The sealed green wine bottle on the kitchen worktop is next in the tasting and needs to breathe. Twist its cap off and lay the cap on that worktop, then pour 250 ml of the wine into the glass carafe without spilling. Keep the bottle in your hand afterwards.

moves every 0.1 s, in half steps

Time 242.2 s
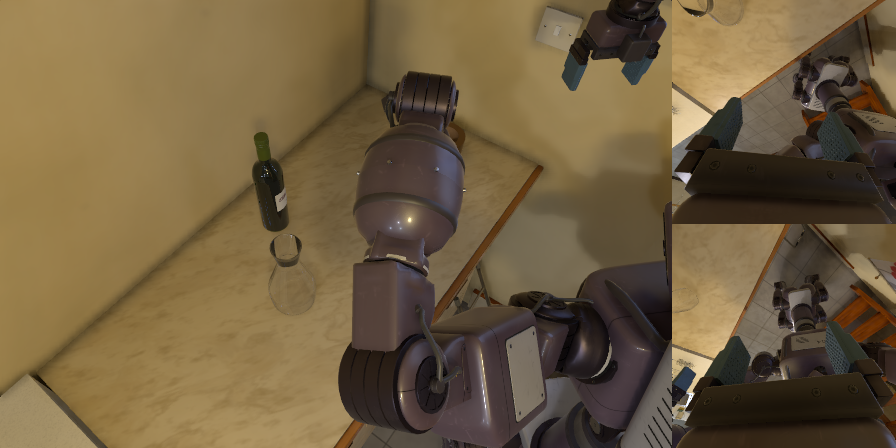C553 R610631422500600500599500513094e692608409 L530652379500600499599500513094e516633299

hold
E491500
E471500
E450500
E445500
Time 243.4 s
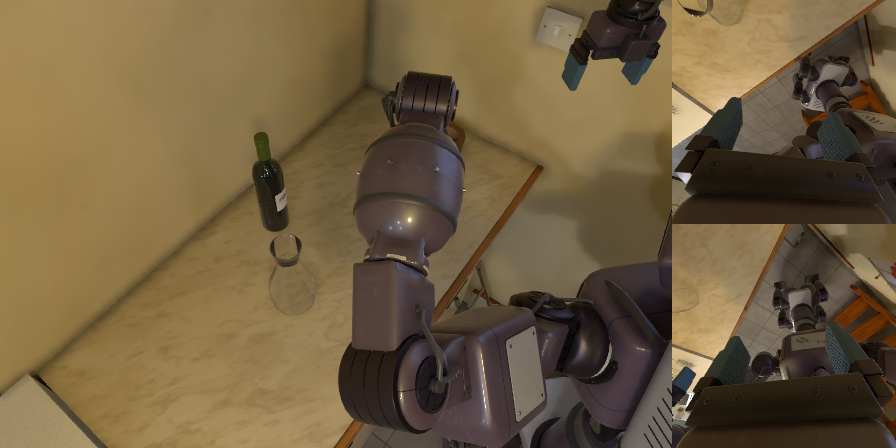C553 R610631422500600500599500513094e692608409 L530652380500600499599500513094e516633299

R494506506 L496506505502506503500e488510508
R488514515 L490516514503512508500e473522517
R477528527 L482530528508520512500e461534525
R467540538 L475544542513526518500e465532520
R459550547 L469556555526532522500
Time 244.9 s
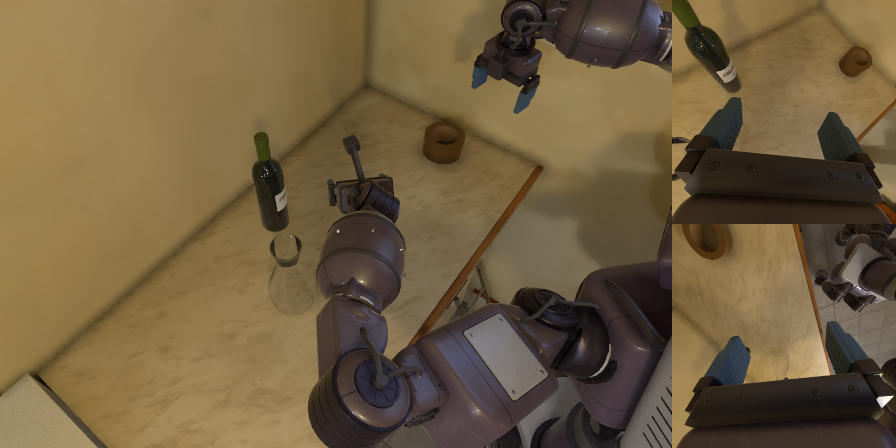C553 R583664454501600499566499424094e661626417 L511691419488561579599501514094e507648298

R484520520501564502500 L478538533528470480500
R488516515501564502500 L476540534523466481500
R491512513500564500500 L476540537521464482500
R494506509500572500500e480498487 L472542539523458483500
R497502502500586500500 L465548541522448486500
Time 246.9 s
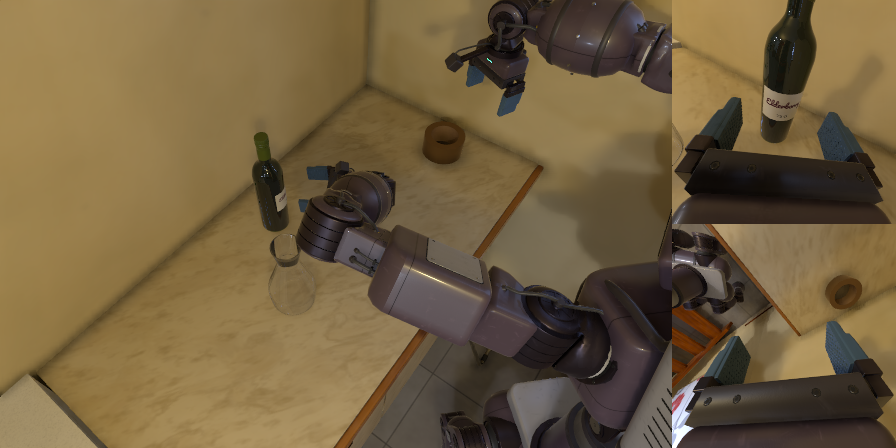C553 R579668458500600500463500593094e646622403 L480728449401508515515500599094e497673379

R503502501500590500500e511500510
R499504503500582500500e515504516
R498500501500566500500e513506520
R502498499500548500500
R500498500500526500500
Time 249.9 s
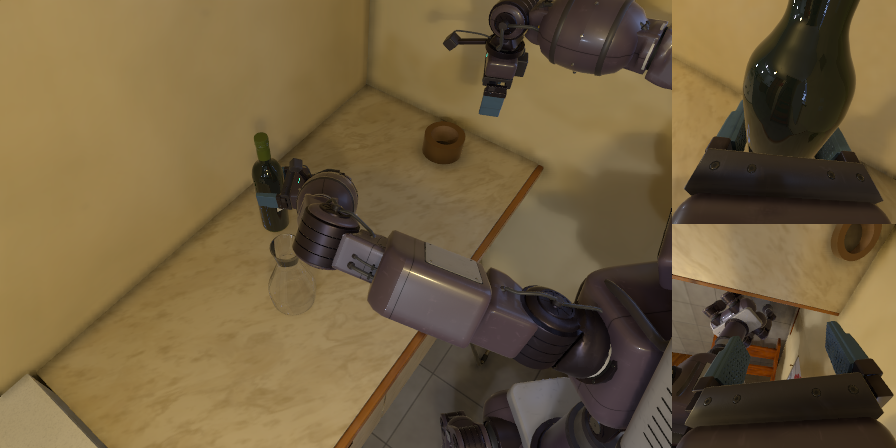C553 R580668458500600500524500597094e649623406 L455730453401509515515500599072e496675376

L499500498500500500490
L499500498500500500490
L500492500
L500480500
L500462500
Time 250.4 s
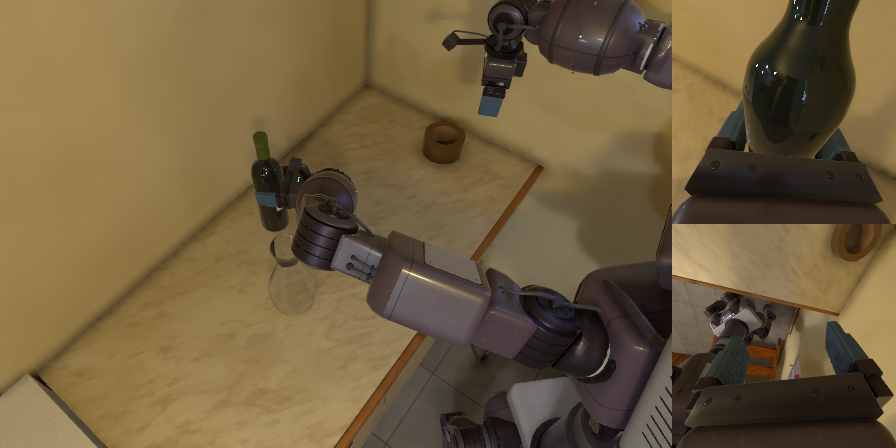C553 R579669458500600500524500597094e649623406 L454728453401509514515500599072e495675376

L502448499
L502450499e500476488
L500466500
L501482502
hold
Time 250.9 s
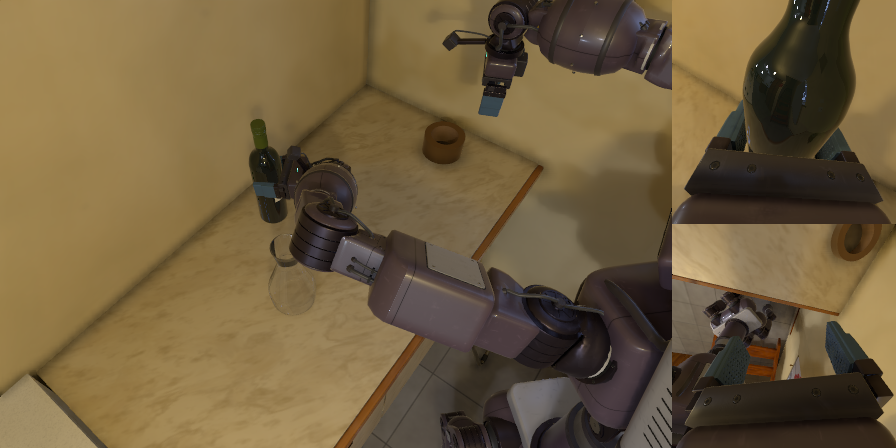C553 R579668458500600500524500597094e649623406 L454720453401509515515500599072e495670373

hold
hold
hold
hold
L510498501500502500500
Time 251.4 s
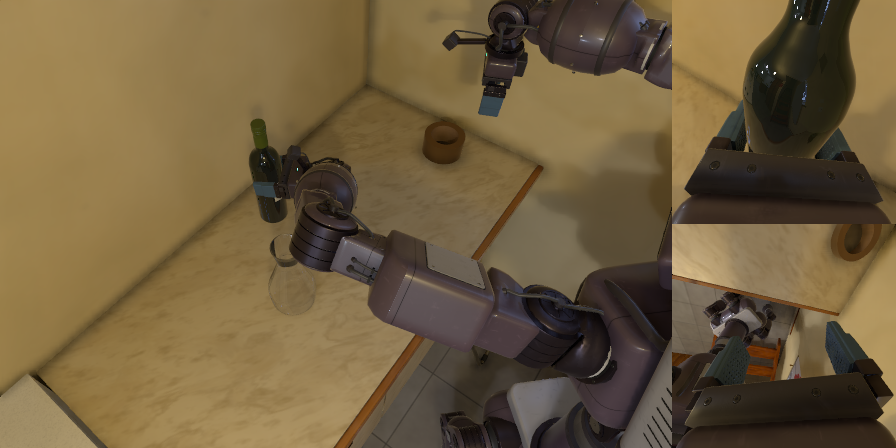C553 R579668458500600500524500597094e649623406 L454720453401509515515500599072e495670373

L523498502500506500500
L543498504500510500500
L560496505500514500500
L580498506500518500500
L595498508500524500500e502490499
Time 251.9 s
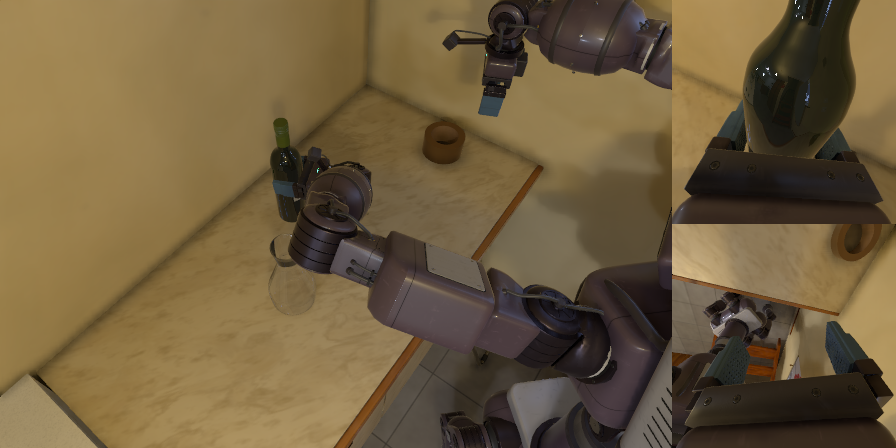C553 R579668458500600500524500597094e649623406 L469720454404509527527500596072e495670371

L608500510500526500500e504492507
L612498512501528502500e507496515
L613500511501528502500e506498517
L613500511500528500500e508500521
L615500510500528500500e513500527
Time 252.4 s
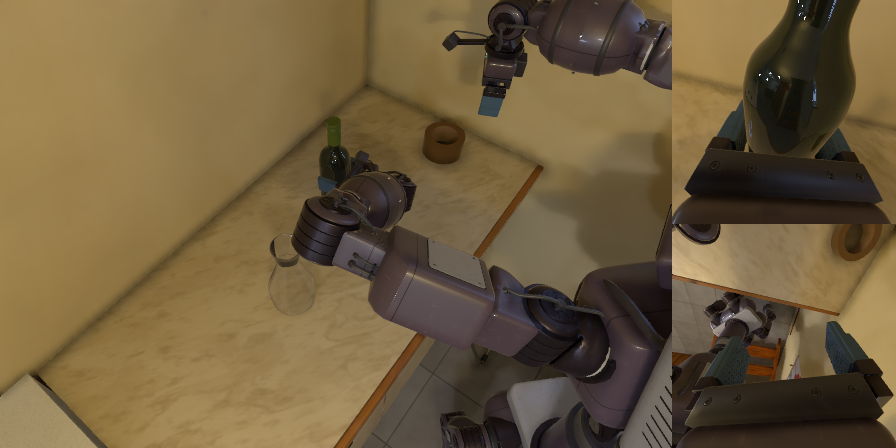C553 R580669458500600500524500597094e649623406 L495721457412509547548500588072e496669375

L615498510500528500500e516502533
L616500507500528500500e515504535
L615502510500528500500e520506542
L616502511500528500500e522508545
L618498510500528500500e527506549
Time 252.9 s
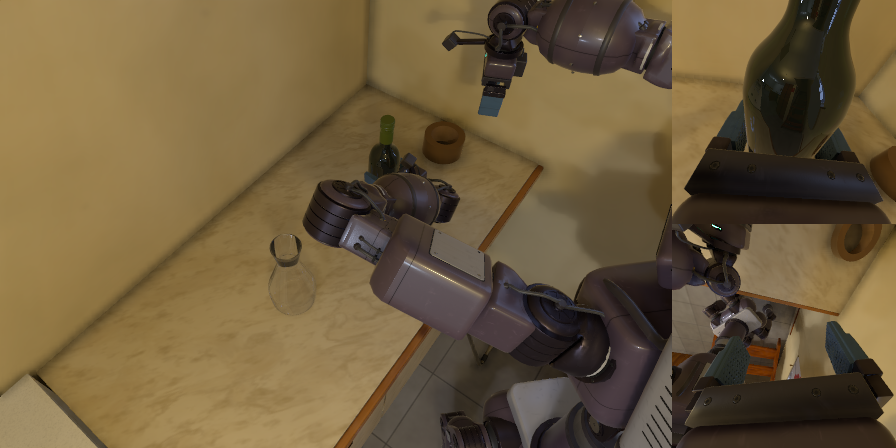C553 R580669458500600500524500597094e649623406 L527722459429509569570500572072e500670384

L617498506500528500500e530508552
L617500509501528502500e535508556
L615502510500528500500e541510557
L617502509500528500500e544510558
L613498506502528499500e544508555
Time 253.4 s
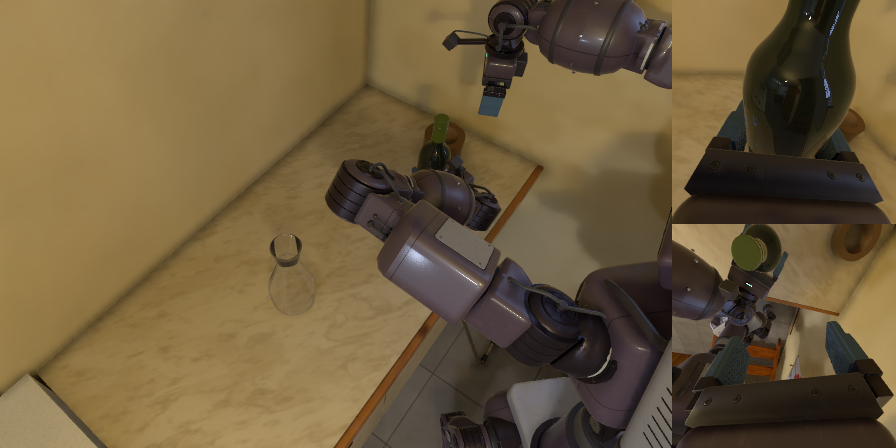C553 R580668458500600500524500597094e649623406 L557722461448509585585500552072e510672399

R501498497 L608498505502526499500e545508552
L590498504500522500500e542506544
L571498504500518500500e536504534
L549498502500512500500e524502523
L532498501500508500500e516502514
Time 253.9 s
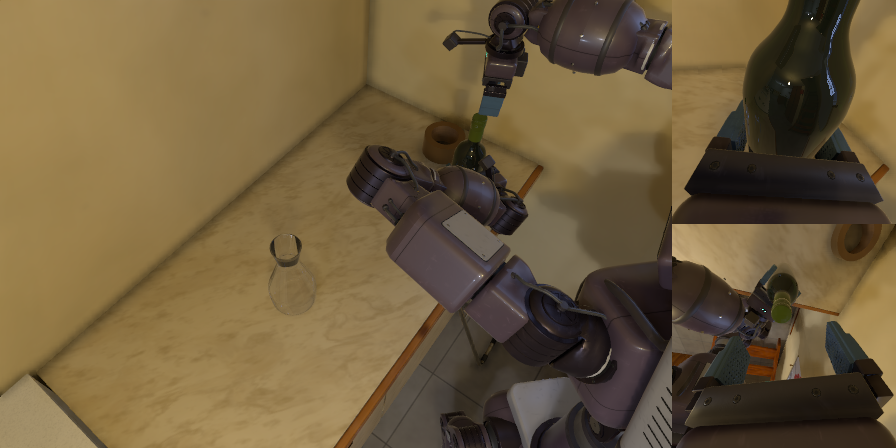C553 R580668458500600500524500597094e649623406 L576723463462509592592500538072e520674409

L514498500
hold
hold
hold
R499508498500500500464 L502496499
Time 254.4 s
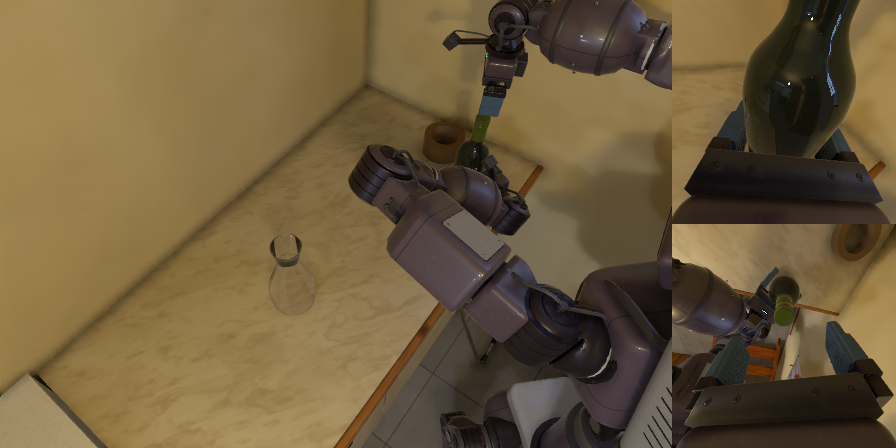C553 R580668458500600500524500597094e649623406 L578723463463509593593500537072e521674410

R499520498500502500500
R499536498500506500500
R500548500500508500500
R500554500500508500500
R500554500
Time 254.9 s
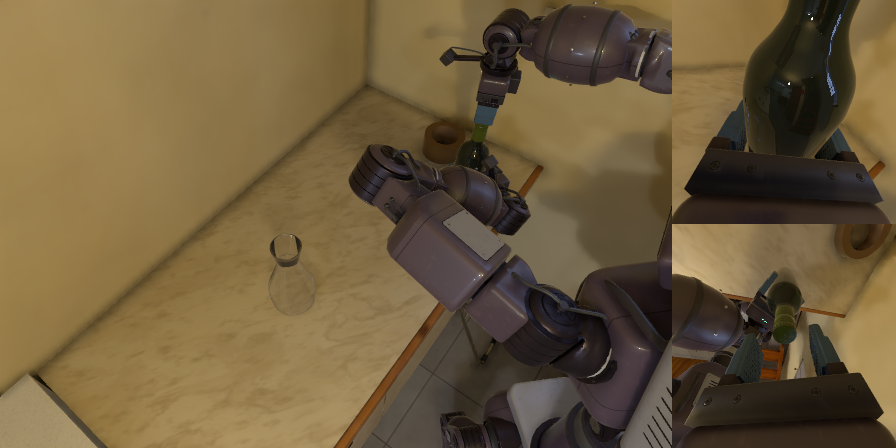C553 R579679458500600500529500596058e649624407 L578723463463509593593500537072e521675410

R499544498500502500500
R499530498
R499516498
hold
R502502499
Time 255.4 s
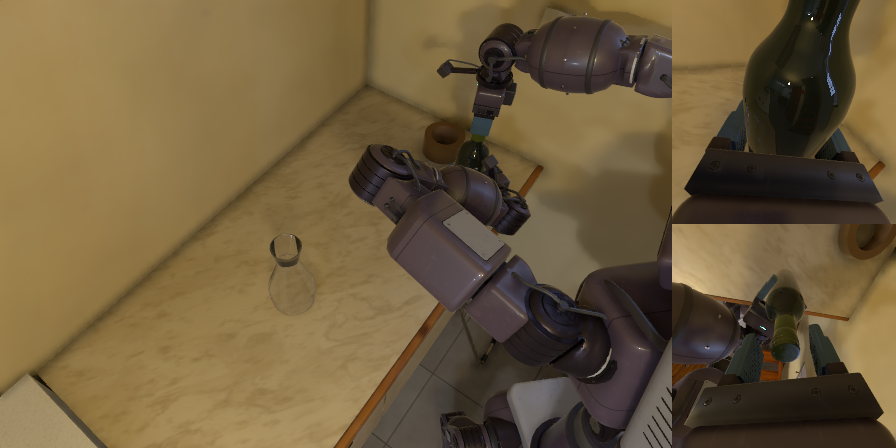C553 R579685458500600500530500596058e648626408 L578723463463509593593500537072e521674410

R502500499500500500460
R500500500500500500460
R500498500500500500460
hold
R502498499500500500460
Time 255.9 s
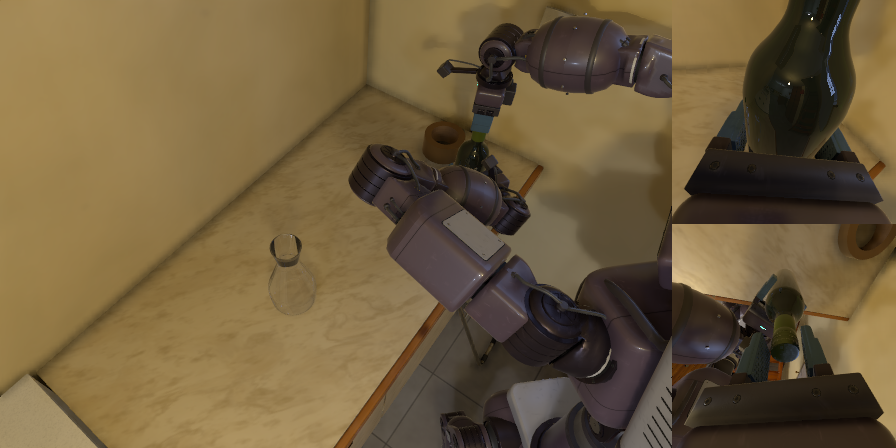C553 R579685458500600500530500596033e648626408 L578723463463509593593500537072e521674410

R501500497500500500460
hold
hold
hold
hold
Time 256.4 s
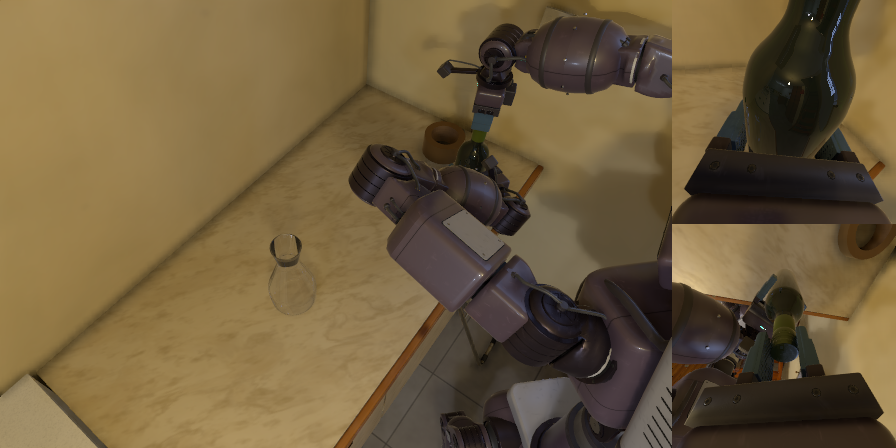C553 R579685458500600500530500596030e648626408 L578723463463509593593499537072e521675410

hold
R500500500500484500500 L500496500498504501500
R500500500500464500500 L502496499498506501500
R502500499500440500500 L504496500500512500500
R502500499500418500500 L504498500500516500500
